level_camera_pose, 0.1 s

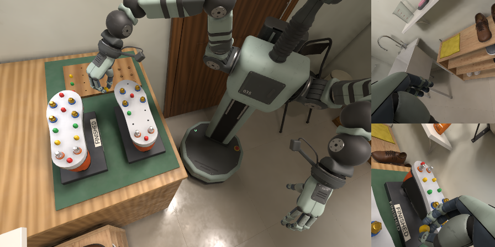R -192 498 423, 0 100 0, -67 0 -74, 7, tips 12 29 104, 20 50 105, 5 47 105, -8 34 50. L 350 488 76, 0 100 0, 38 0 92, 81, tips 13 10 103, 18 -89 104, 3 -89 105, -11 -90 102. Base. Camera 737, 13 84 52, 99 -15 0
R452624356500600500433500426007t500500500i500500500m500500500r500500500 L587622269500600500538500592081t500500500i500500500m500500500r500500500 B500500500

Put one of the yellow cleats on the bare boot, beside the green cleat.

R461625347500600500433500426000t501507499i499495499m500497498r500501499
